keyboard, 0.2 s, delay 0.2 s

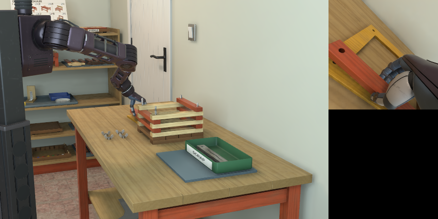R -128 502 2084, 0 100 0, 93 0 37, 25, tips 14 21 104, 18 58 105, 3 58 105, -11 57 102, -23 54 92. Base. Camera 544, 0 23 97, 100 1 0

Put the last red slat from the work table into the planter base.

> r1 x13 thumb 0 -2 0 index 0 1 0
